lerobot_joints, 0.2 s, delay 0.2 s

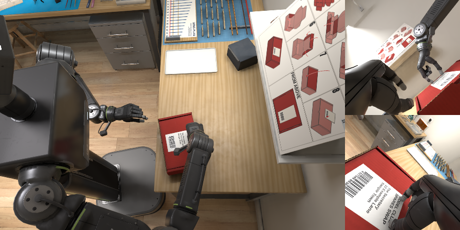R joints 65 33 -86 98 86 -50 -31, 452 -4 883, 0 0 -100, 2 100 0, 23, tips 12 14 105, 12 64 105, 6 36 63, -8 34 55, -18 33 50. L joints -33 44 -52 137 -97 -52 96, 272 95 923, 77 -16 -61, -60 12 -79, 9, tips 12 -24 105, 13 -55 105, 6 -37 62, -9 -34 55, -18 -32 50. Torso joints 760. Base. Camera 409 -300 1723, -2 44 -90, 98 -16 -10
{"right_j1.pos": 64.8, "right_j2.pos": 32.8, "right_j3.pos": -86.1, "right_j4.pos": 97.6, "right_j5.pos": 85.8, "right_j6.pos": -49.9, "right_j7.pos": -31.2, "right_grip.pos": 29, "right_thumb_x.pos": 12.2, "right_thumb_y.pos": 14.4, "right_thumb_z.pos": 104.6, "right_index_x.pos": 12.4, "right_index_y.pos": 64.0, "right_index_z.pos": 105.3, "right_middle_x.pos": 5.6, "right_middle_y.pos": 36.4, "right_middle_z.pos": 62.7, "right_ring_x.pos": -8.1, "right_ring_y.pos": 34.2, "right_ring_z.pos": 55.5, "right_little_x.pos": -18.3, "right_little_y.pos": 32.7, "right_little_z.pos": 50.1, "left_j1.pos": -32.9, "left_j2.pos": 43.7, "left_j3.pos": -52.1, "left_j4.pos": 137.1, "left_j5.pos": -97.4, "left_j6.pos": -52.5, "left_j7.pos": 96.3, "left_grip.pos": 12, "left_thumb_x.pos": 12.4, "left_thumb_y.pos": -24.0, "left_thumb_z.pos": 104.6, "left_index_x.pos": 12.5, "left_index_y.pos": -54.7, "left_index_z.pos": 105.2, "left_middle_x.pos": 5.7, "left_middle_y.pos": -37.0, "left_middle_z.pos": 62.1, "left_ring_x.pos": -8.5, "left_ring_y.pos": -34.0, "left_ring_z.pos": 55.5, "left_little_x.pos": -17.6, "left_little_y.pos": -32.3, "left_little_z.pos": 50.0, "t1.pos": 760.2, "forward.pos": 0.0, "left.pos": 0.0, "turn_left.pos": 0.0}

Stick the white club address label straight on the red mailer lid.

{"right_j1.pos": 64.3, "right_j2.pos": 46.4, "right_j3.pos": -83.0, "right_j4.pos": 110.3, "right_j5.pos": 86.6, "right_j6.pos": -48.9, "right_j7.pos": -28.3, "right_grip.pos": 28, "right_thumb_x.pos": 13.1, "right_thumb_y.pos": 14.6, "right_thumb_z.pos": 104.8, "right_index_x.pos": 12.1, "right_index_y.pos": 63.9, "right_index_z.pos": 105.4, "right_middle_x.pos": 5.6, "right_middle_y.pos": 36.4, "right_middle_z.pos": 62.8, "right_ring_x.pos": -8.1, "right_ring_y.pos": 34.2, "right_ring_z.pos": 55.6, "right_little_x.pos": -18.1, "right_little_y.pos": 32.7, "right_little_z.pos": 50.2, "left_j1.pos": -33.0, "left_j2.pos": 43.8, "left_j3.pos": -52.2, "left_j4.pos": 137.2, "left_j5.pos": -97.5, "left_j6.pos": -52.5, "left_j7.pos": 96.2, "left_grip.pos": 12, "left_thumb_x.pos": 12.3, "left_thumb_y.pos": -24.0, "left_thumb_z.pos": 104.7, "left_index_x.pos": 12.8, "left_index_y.pos": -55.3, "left_index_z.pos": 105.8, "left_middle_x.pos": 5.7, "left_middle_y.pos": -37.1, "left_middle_z.pos": 62.3, "left_ring_x.pos": -8.6, "left_ring_y.pos": -34.2, "left_ring_z.pos": 55.6, "left_little_x.pos": -18.0, "left_little_y.pos": -32.4, "left_little_z.pos": 49.3, "t1.pos": 760.2, "forward.pos": 0.0, "left.pos": 0.0, "turn_left.pos": 0.0}
